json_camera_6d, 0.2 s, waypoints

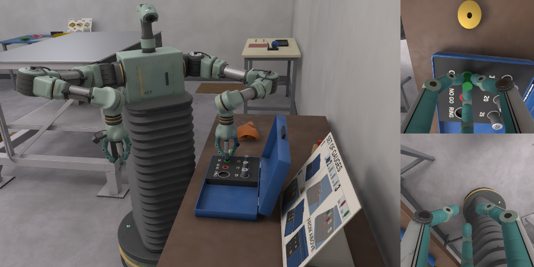R -306 97 1305, 4 92 40, -39 -36 85, 35, tips 0 -26 146, 23 13 147, -22 13 147. L 113 93 1459, 4 91 40, 91 -20 37, 13, tips 0 15 146, 12 -7 145, -12 -7 146. Base. Camera 735, -4 -91 -40
{"right": {"position": [-0.306, 0.097, 1.305], "rotation": [-0.920, 0.187, -0.344, -0.390, -0.356, 0.849], "gripper": 0.035, "thumb": [0.000, -0.026, 0.146], "index": [0.023, 0.013, 0.147], "middle": [-0.022, 0.013, 0.147]}, "left": {"position": [0.113, 0.093, 1.459], "rotation": [-0.419, -0.348, 0.839, 0.907, -0.205, 0.368], "gripper": 0.013, "thumb": [0.000, 0.015, 0.146], "index": [0.012, -0.007, 0.145], "middle": [-0.012, -0.007, 0.146]}, "base": [0.000, 0.000, 0.000]}

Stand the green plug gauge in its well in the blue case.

{"right": {"position": [-0.306, 0.097, 1.305], "rotation": [-0.922, 0.183, -0.340, -0.385, -0.359, 0.850], "gripper": 0.034, "thumb": [0.000, -0.026, 0.146], "index": [0.022, 0.012, 0.146], "middle": [-0.022, 0.012, 0.146]}, "left": {"position": [0.113, 0.093, 1.460], "rotation": [-0.410, -0.351, 0.842, 0.911, -0.196, 0.362], "gripper": 0.014, "thumb": [0.000, 0.018, 0.146], "index": [0.014, -0.008, 0.145], "middle": [-0.013, -0.008, 0.146]}, "base": [0.000, 0.000, -0.001]}
